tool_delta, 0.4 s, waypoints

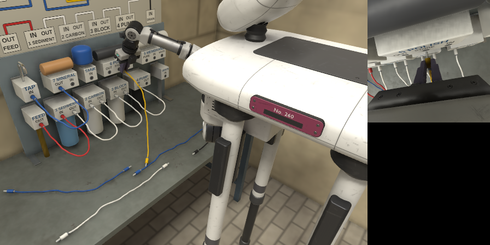R -269 515 1225, -33 89 31, 68 0 73, 12. Base. Camera 855, 2 55 83, 100 -3 0

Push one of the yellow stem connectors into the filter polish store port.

R510500508500500500488 B500500500
